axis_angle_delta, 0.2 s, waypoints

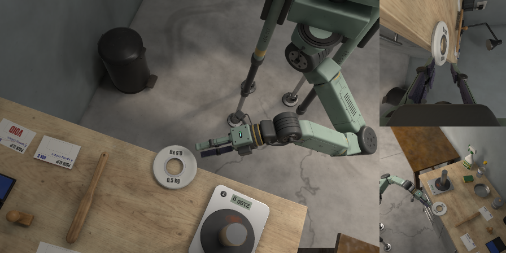R 624 -206 951, 45 -83 -33, 16 -29 94, 36. Camera 898 -144 1883, -33 -13 -94, -34 94 -1

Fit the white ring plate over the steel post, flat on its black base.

position: -0.1 -0.1 -2.3; rotation: -0.86 -0.44 -0.24 8.3
